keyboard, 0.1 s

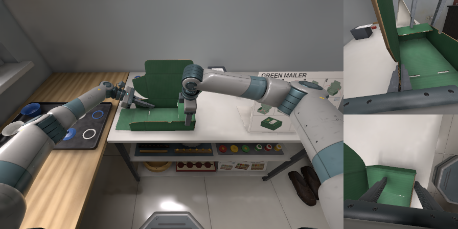R 78 543 475, 2 98 21, -3 21 -98, 88. L -115 602 595, 88 47 1, 1 1 -100, 2. Base. Head 0 49. Camera 625, 0 75 66, 100 0 0

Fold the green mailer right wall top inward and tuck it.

R> d3 f7 k2 q3 x1 L> a1 x2 B 0 0 0.1
